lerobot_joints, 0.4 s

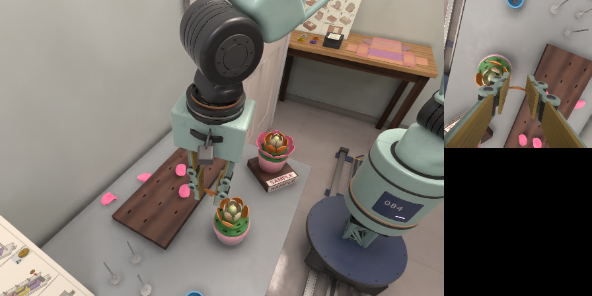R joints 40 30 95 -5 53 -49, 619 -520 185, -2 -7 -100, 22 -97 7, 33. Torso joints 7. Camera 907 -343 636, -65 -33 -68, -48 88 3
{"j1.pos": 39.7, "j2.pos": 29.9, "j3.pos": 95.1, "j4.pos": -5.0, "j5.pos": 53.3, "j6.pos": -49.4, "grip.pos": 19, "t1.pos": 6.9}

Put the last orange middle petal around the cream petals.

{"j1.pos": 33.7, "j2.pos": 25.4, "j3.pos": 101.4, "j4.pos": -6.5, "j5.pos": 52.7, "j6.pos": -77.4, "grip.pos": 18, "t1.pos": 6.9}
